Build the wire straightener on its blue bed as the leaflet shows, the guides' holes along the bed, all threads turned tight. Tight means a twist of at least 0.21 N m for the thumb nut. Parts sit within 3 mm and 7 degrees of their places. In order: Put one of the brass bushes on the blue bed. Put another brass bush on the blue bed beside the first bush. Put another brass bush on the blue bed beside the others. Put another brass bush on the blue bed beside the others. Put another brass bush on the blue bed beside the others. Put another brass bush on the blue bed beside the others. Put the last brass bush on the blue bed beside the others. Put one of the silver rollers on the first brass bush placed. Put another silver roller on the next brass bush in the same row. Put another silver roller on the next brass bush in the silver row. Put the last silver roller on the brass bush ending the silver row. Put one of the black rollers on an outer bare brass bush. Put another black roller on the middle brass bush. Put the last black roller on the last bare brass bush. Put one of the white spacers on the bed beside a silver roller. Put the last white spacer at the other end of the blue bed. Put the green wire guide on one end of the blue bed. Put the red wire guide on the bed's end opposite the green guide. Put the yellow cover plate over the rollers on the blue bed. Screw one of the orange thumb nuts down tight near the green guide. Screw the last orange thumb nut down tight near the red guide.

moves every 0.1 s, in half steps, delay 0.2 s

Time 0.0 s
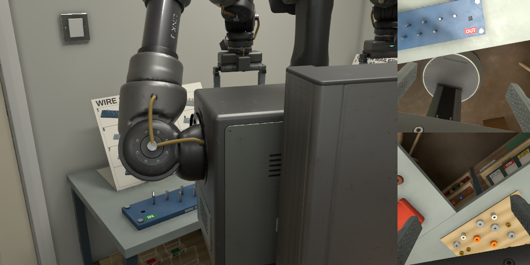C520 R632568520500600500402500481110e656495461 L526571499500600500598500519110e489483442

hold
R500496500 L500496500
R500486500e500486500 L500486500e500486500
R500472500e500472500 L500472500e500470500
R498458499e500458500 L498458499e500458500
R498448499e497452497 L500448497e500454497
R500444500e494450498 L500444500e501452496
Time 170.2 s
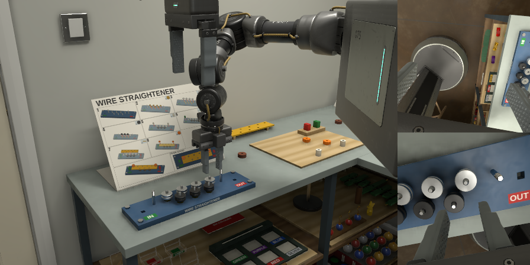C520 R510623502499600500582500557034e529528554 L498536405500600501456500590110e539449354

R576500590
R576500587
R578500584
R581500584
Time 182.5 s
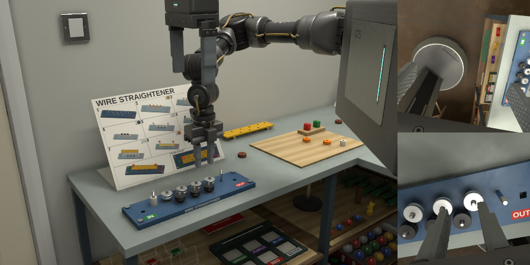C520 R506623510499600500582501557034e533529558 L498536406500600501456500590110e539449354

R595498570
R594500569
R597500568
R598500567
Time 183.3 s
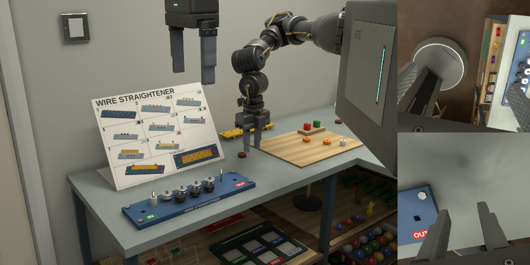C520 R546622537499600500582501557034e577530583 L498536406500600501456500590110e539449354

R601500564
R600500561
R602500560
R602500560e648480470
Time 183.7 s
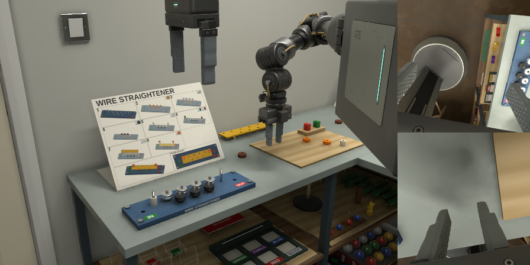C520 R566622550499600500582501557034e610531586 L498536406500600500456500590110e539449354

R603500558e643474461
R606500558e633474450
R605500555e626488441
R604500554e615486435
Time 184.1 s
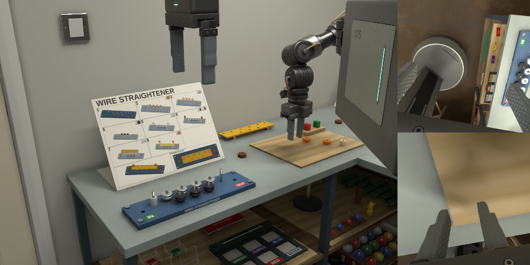C520 R587623562500600500582500557034e640527577 L498536406500600500456500590110e539449354

R604500554e602488432
R605498552e589488431
R605500552
R604502554
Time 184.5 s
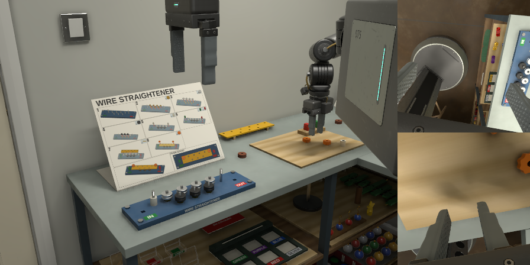C520 R609623573500600500582500557034e661524563 L498536406500600500456500590110e539450354

R596508550
R583516544e531506466
R565524534
R546528523
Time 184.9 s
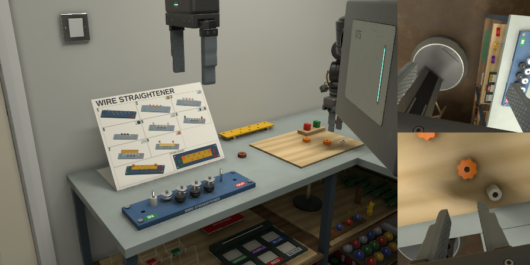C520 R628624583500600500582500557034e671523554 L498536406500600501456500590110e539449354

R528520513
hold
R502502501
hold
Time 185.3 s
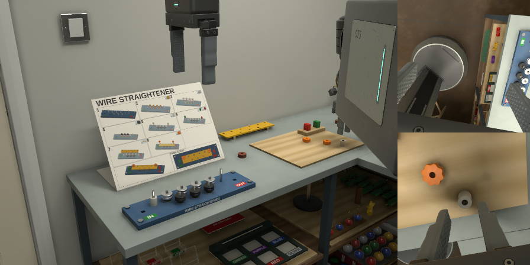C520 R635628586499600500582501557034e673525552 L498536406500600500456500590110e539449354

R500500500
R500502500
R500514500
R498530499
R498542499
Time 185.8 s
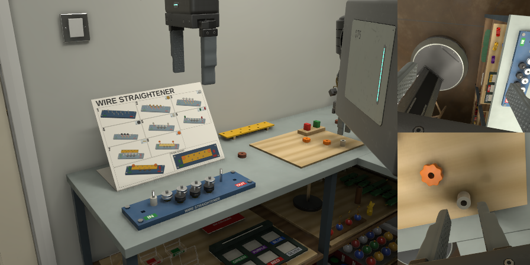C520 R635629586500600500582500557034e673526552 L498536406500600500456500590110e539449354

R500546500
R500534500
R500520500
hold
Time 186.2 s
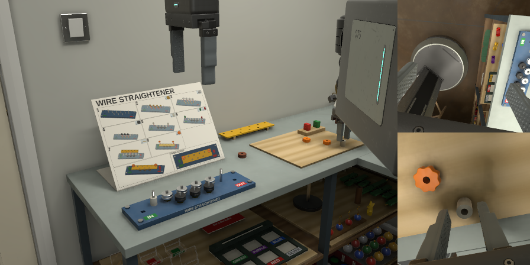C520 R635637586500600500582500557034e672531553 L498536406500600500456500590110e539449354

hold
hold
R500500500500500500476
hold
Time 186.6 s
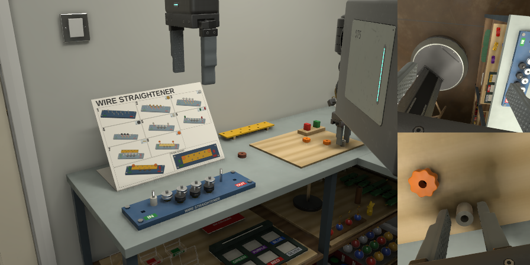C520 R635639586500600500582500557034e671532554 L498536406500600501456500590110e539449354

hold
hold
hold
hold
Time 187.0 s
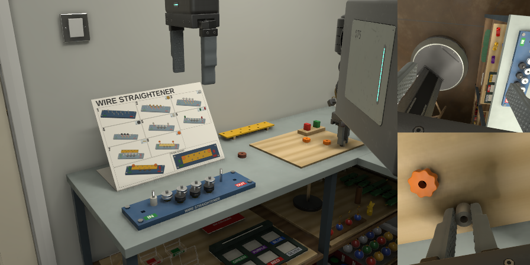C520 R635639586500600500582500557019e671532554 L498536406500600500456500590110e539449354

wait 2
R501482498
R501462498e505478497
R498438499e508462491 Le502500501
R491426495e508450491
R466434484e495458503
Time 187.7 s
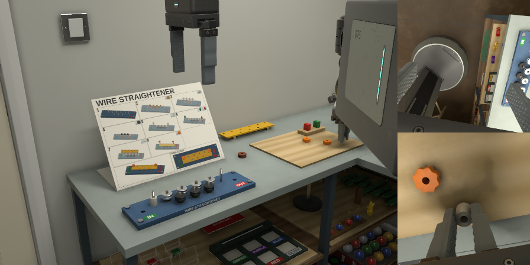C520 R635632586500600500582500557019e672528552 L498536406500600500456500590110e539449355

R435454471e482476519
R410476461e463496537
R397490455e454508548
R394500452
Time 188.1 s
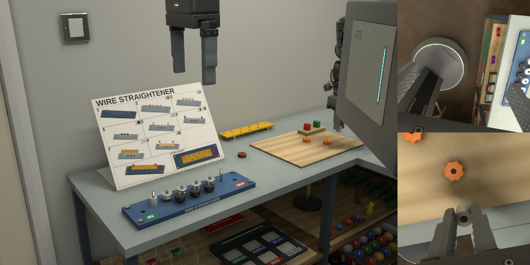C520 R624621581500600500582500557019e669522555 L498536405500600500456500590110e539449355

R394502449 L500500500
R395500448
R395500448e402518567
R393500447
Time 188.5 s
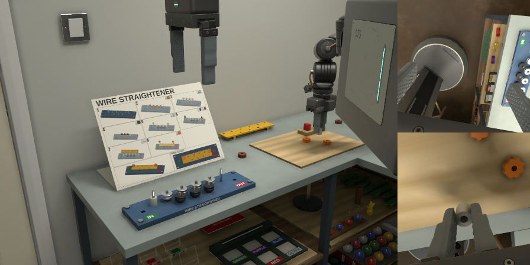C520 R602622571500600500582500557019e656524568 L498536406500600500456500590110e539449355

R395498448e372502562
R396498444
R398500440
R398500440
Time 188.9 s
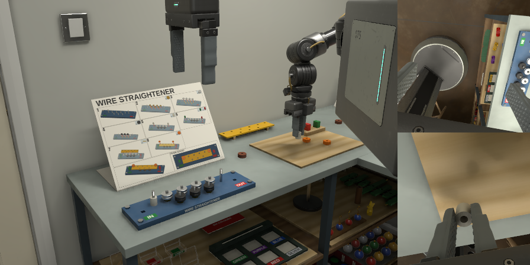C520 R580621561500600500582500557019e631526581 L498536406500600500456500590110e539449355

R400500439
R401500435
R402500433
R405500430e350516486
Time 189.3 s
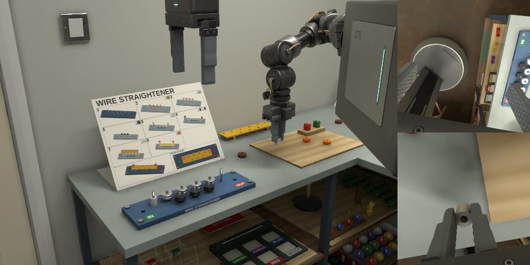C520 R560622548500600500582500557019e601531586 L498536406500600500456500590110e539449355

R406500428e353504476
R409498425500500500500e353492463
R410498424e358482451
R410498424e366476442
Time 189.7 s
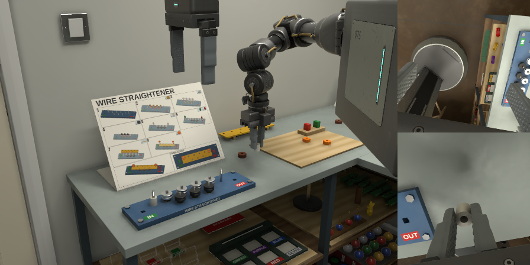C520 R541622534500600500582500557019e571532581 L498536406500600500456500590110e539449355

R411500425e381484436
R417502430e399496436
R430504441e421500444
R448506456
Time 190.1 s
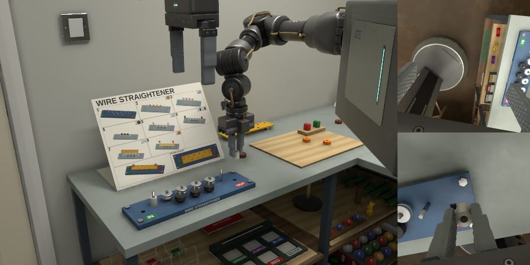C520 R522622519500600500582500557019e546529569 L498536406500600500456500590110e539449355

R463506469
R480502483
hold
hold
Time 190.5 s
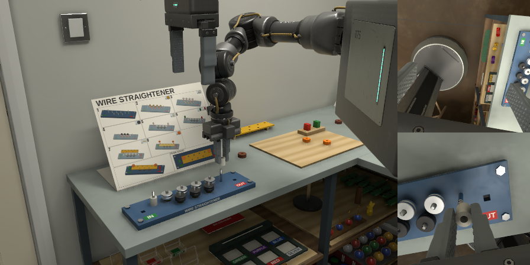C520 R514623512500600500582500557019e537530562 L498536406500600500456500590110e539449355

R500500500
hold
R500504500
R500512500
R502522501
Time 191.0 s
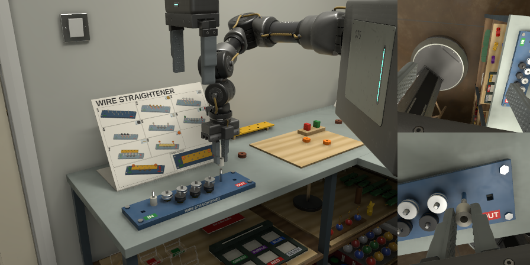C520 R514623512500600500582500557019e537530562 L498536406500600500456500590110e539449355

R502528501
R502530501
R500528500
R501520498
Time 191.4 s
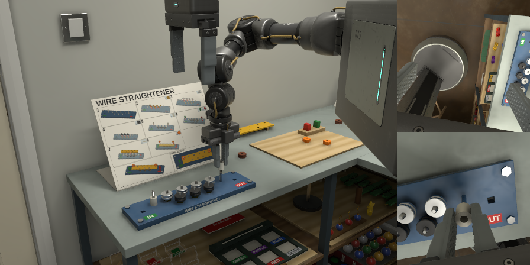C520 R514627512500600500582500557019e537533562 L498536406500600500456500590110e539449355

hold
hold
R500500500
hold
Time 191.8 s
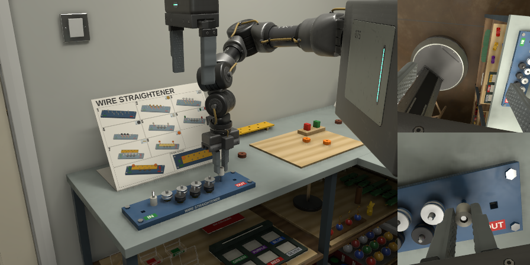C520 R514631512500600500582500557019e536535561 L498536406500600500456500590110e539449355

hold
R500508500
R500516500
R501522498
R500524500
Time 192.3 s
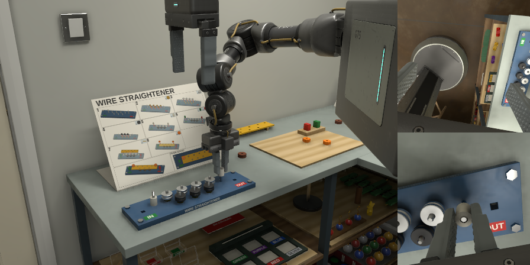C520 R514632512500600500582500557019e536536561 L498536406500600500456500590110e539449355

R500520500
R500514500
hold
hold
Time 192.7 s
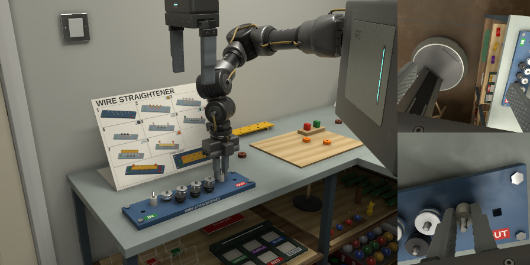C520 R514637512500600500582500557019e536539561 L498536406500600500456500590110e539449355

hold
R500500500500500500510
R500500500500500500507
hold
hold
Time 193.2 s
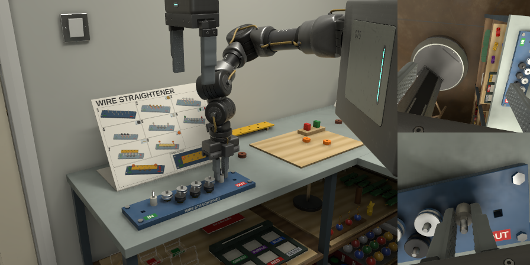C520 R514637512500600500582500557026e536539561 L498536406500600500456500590110e539449355

R500490500
R500474500
R500456500
R502440501e504456508
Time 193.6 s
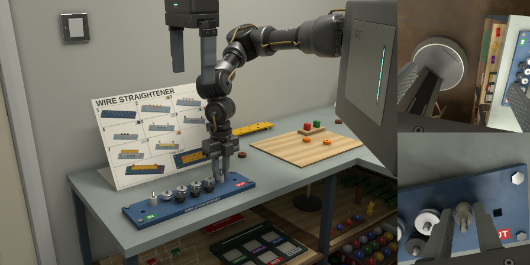C520 R514635512500600500582500557026e536538561 L498536406500600500456500590110e539449355

R514442512500506500512
R531454534500514500500
R552476557501522498500
R567490575501528498500
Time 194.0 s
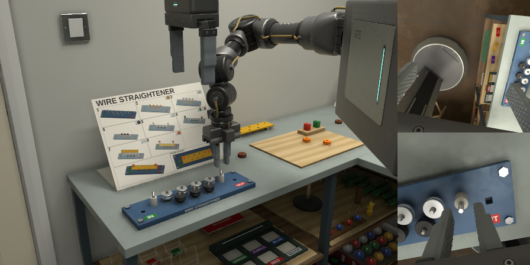C520 R517624515499600500584501554037e540530565 L498536405500600501456500590110e539449355

R575498584500532500500
R578500587500534500500
R578500587500534500500
R577500586500534500500
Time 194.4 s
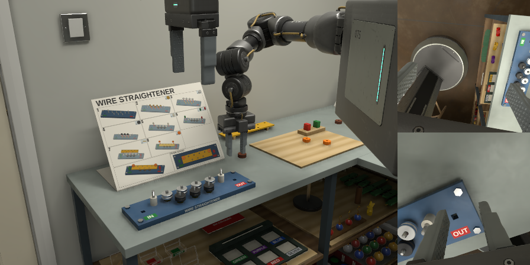C520 R531623531500600500594500534038e561530578 L498536406500600500456500590110e539449355

R577500586500534500500
R577500586501534498500
R578500587501534498500
R577500586500534500500
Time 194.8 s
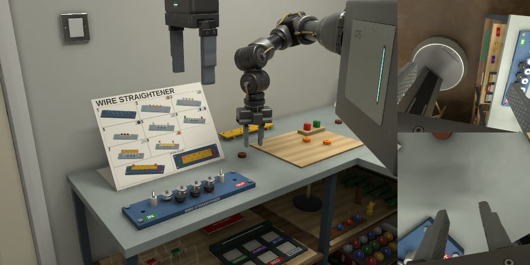C520 R547622548500600500599500511038e589531585 L498536406500600501456500590110e539449355

R577500586500534500500e633504494
R577500586500534500500e622502488
R577500583500532500500e605490484
R577500586501534498500e592480481
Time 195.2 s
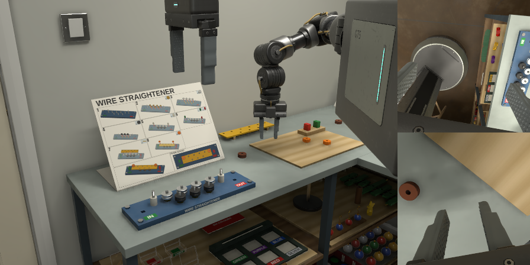C520 R563623566500600500599500487038e615531585 L498536406500600501456500590110e539449355

R577498586501534498500e582480477
R576498587500534500500e574490474
R577500586502532501500
R577502586502534501500
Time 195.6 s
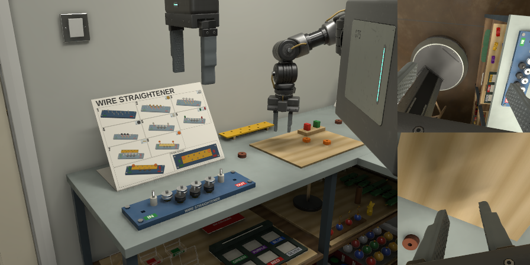C520 R579622583500600499593500464038e633528580 L498536406500600501456500590110e539449355

R577500586501534498500
R577498586501534498500
R577500586501534498500e527500489
R577500586500534500500
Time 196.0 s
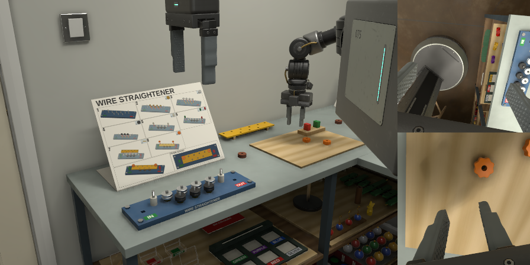C520 R594622601500600500582500443038e642526576 L498536406500600501456500590110e539449355

R575500584500532500500
R575500584503532500500
R572502582503530500500
R564502573501522498500
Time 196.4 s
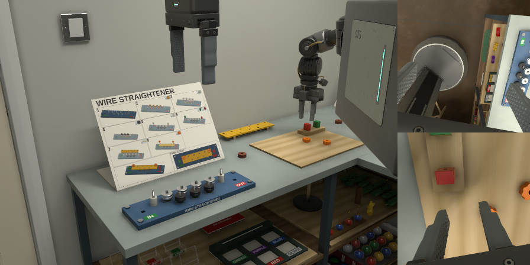C520 R610623618500600499566500425038e644526575 L498536406500600501456500590110e539449355

R552504559501514498500
R538506545
R524504528
R511500512
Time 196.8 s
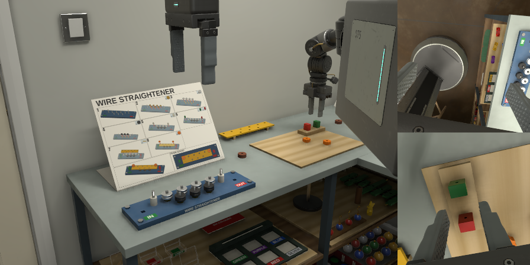C520 R621624631500600500557500418038e638527578 L498536406500600500456500590110e539449355

hold
hold
hold
R498518499
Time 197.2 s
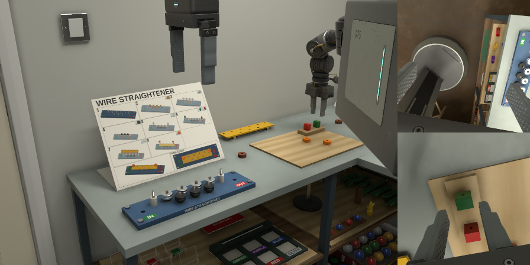C520 R623624632500600500557500418038e637527578 L498536406500600500456500590110e539449355

R498536499
R498548499
R500546500e490534502
R501536498e494528500
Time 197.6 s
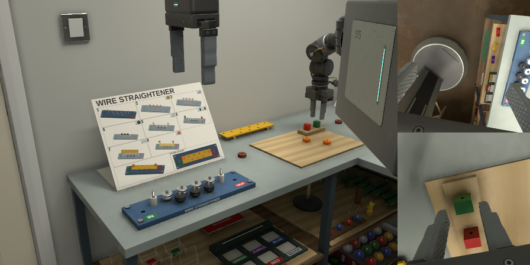C520 R623630632500600500557500418038e636530579 L498536406500600500456500590110e539449355

R501520498500502500500
R501508498
hold
hold
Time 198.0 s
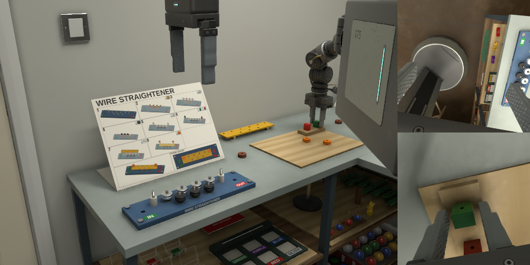C520 R623635632500600500557500418038e635534579 L498536406500600500456500590110e539449355

R497498500500500500475
hold
R500500500
hold
hold
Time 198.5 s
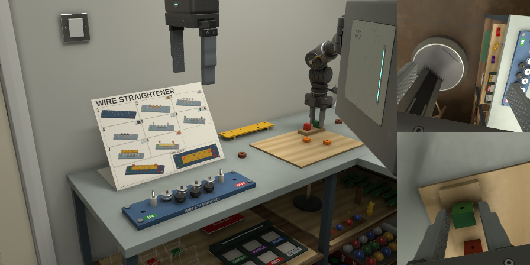C520 R623635632500600500557500418024e634534579 L498536406500600500456500590110e539449355

hold
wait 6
R503488500
R503472500
R501452498
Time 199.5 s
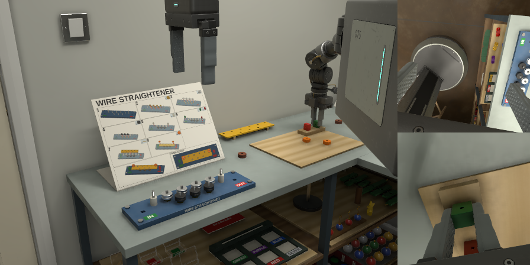C520 R623634632500600500557500418023e635534579 L498536406500600500456500590110e539449355

R498440496
R487436484
R469444469
R446462446
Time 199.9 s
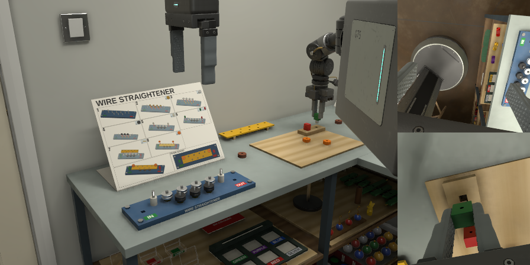C520 R622623631500600500557500418023e639527578 L498536406500600500456500590110e539449355

R427480428
R418494418e514486493
R418500415e501492498
R416502413
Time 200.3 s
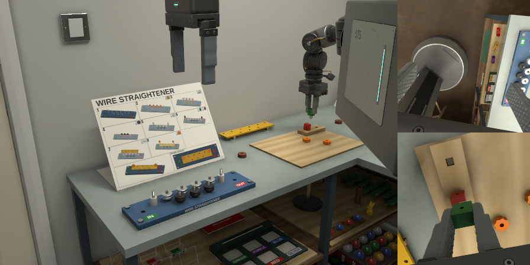C520 R609618618501600501557500418023e644524575 L498536406500600500456500590110e539449355

R416500416e482494509
R416500416e473490514
R419500416
R416500416
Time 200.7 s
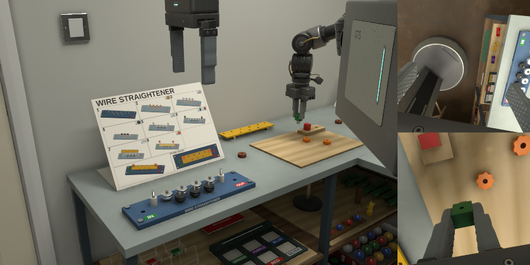C520 R592618601500600501557500418023e640522577 L498536406500600500456500590110e539450355

R418500418
R418500415
R418500418
R419500416
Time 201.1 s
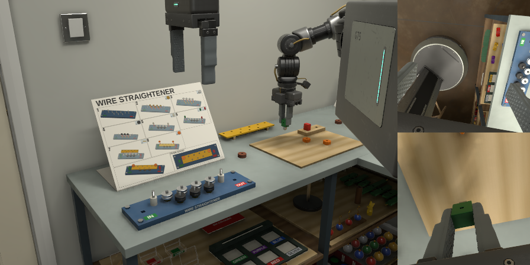C520 R575618584500600501557500418023e630524581 L498536406500600500456500590110e540450355

R418498418
R418498418
R416500416
R418500415
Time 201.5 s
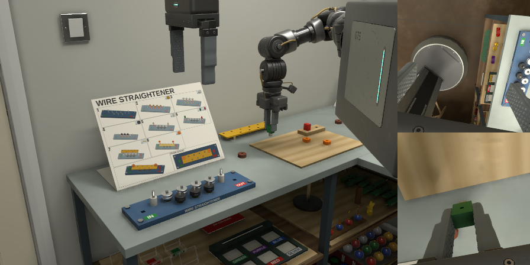C520 R558618567500600500557500418023e611528585 L498536406500600500456500590110e540450355

R418500415e378514496 Le500498500
R418500415e375508486
R415498418e372504478
R420500415e374500470
